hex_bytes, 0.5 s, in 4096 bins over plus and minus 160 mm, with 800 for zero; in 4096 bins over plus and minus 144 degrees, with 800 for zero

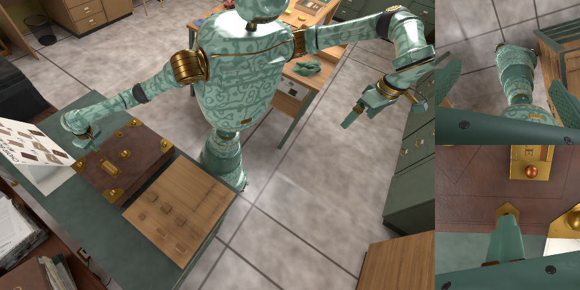R -500 897 530, 0 100 1, -35 0 -93, 0. L 502 492 443, 0 100 -1, -91 0 -42, 110. Base. Camera 1008, 7 84 54, 100 -8 0

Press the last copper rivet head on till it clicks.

7FF80288C800800800FFB800800800800800800000800800800
